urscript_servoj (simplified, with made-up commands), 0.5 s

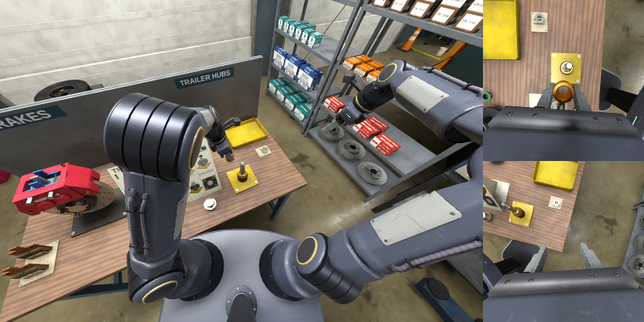R joints 30 15 21 82 -7 68 124, 503 -337 360, 26 25 -93, 69 -72 0, 66. L joints -57 43 -56 103 40 51 95, 463 51 230, 10 -28 -95, -93 -36 0, 36. Torso joints 556. Base. Head 0 55. Camera 44 0 779, 57 0 -82, 0 -100 0
right: servoj([0.5286, 0.2648, 0.3593, 1.4311, -0.1299, 1.1839, 2.1717])
right: rq_move(103)
left: servoj([-0.9967, 0.7517, -0.9755, 1.7970, 0.6975, 0.8855, 1.6636])
left: rq_move(171)
set_torso([0.556])
set_base([0.000, 0.000, 0.0000])
set_head([0.0007, 0.9579])

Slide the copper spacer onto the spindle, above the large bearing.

left: servoj([-0.9984, 0.7505, -0.9765, 1.7978, 0.6970, 0.8853, 1.6642])
left: rq_move(182)
set_base([0.007, 0.033, -0.1107])
